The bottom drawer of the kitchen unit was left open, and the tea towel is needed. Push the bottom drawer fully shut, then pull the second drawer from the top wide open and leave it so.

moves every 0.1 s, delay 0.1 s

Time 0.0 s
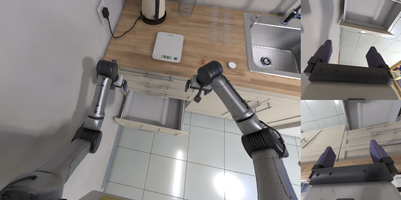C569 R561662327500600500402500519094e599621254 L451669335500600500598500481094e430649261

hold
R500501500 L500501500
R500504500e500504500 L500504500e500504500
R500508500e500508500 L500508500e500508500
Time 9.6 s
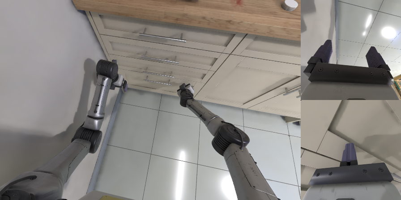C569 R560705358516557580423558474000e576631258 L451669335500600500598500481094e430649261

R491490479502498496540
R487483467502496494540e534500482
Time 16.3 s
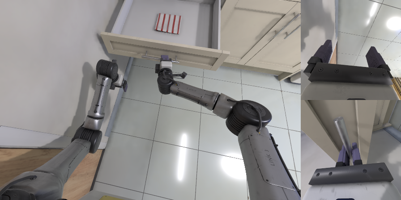C569 R518641365502521598496598479012e580607275 L451669335500600500598500481094e430649261

hold
hold
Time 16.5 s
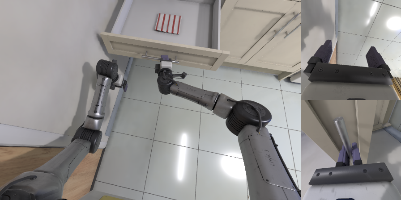C569 R517641365502521598496598479012e580607275 L451669335500600500598500481094e430649261

hold
R498500501500500500512
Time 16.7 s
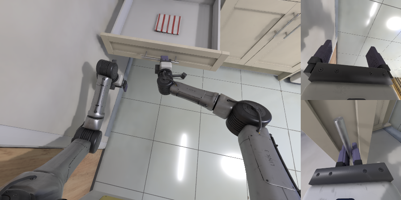C569 R517641365502521598496598479012e580607275 L451669335500600500598500481094e430649261

hold
hold
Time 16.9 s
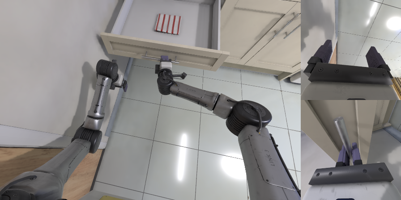C569 R518641365502521598496598479012e580607274 L451669335500600500598500481094e430649261

hold
R500500500
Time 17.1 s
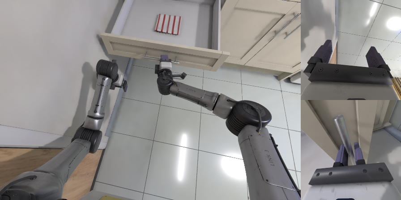C568 R517641365502521598496598480024e580607274 L451669335500600500598500481094e430649261

hold
R502500499500500500540
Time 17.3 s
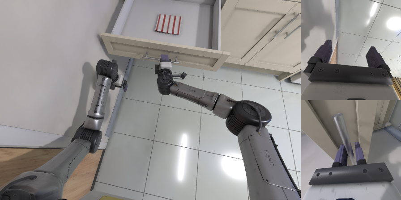C569 R517641365502521598496598479024e580607274 L451669335500600500598500481094e430649261

R501499492500500500540
R499496482500500500540
